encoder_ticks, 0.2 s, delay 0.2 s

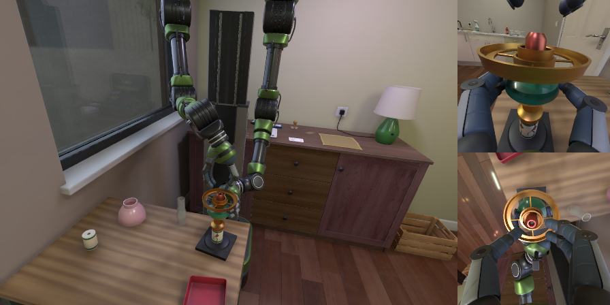R joints -28 21 79 30 -75 129, 551 82 1021, -1 -2 -100, -21 -98 2, 37, tips 0 -28 145, 12 26 146, -12 26 147. L joints -6 1 44 125 -60 -54, 550 83 921, 98 -19 0, -19 -98 0, 67, tips 0 43 145, 12 -38 147, -12 -44 147. Torso joints 820. Base. Camera 1175 179 1420, -91 -11 -41, -14 99 6
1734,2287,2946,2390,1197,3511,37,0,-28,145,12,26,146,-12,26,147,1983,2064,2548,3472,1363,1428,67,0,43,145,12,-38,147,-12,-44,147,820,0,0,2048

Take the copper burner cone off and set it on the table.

1730,2291,2925,2393,1217,3500,36,0,-28,144,12,26,147,-12,26,147,1988,2063,2548,3467,1362,1429,52,0,1,132,12,-10,140,-12,-8,139,820,0,0,2048
